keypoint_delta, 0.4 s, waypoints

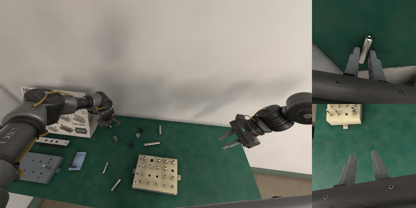R 305 516 245, -57 82 -5, -8 0 100, 30. L -341 711 476, -27 94 21, -61 0 -79, 18. Base. Camera 726, 0 73 68, 100 0 0

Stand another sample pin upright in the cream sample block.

R500500500 L510461492501501499501501499 B500500500
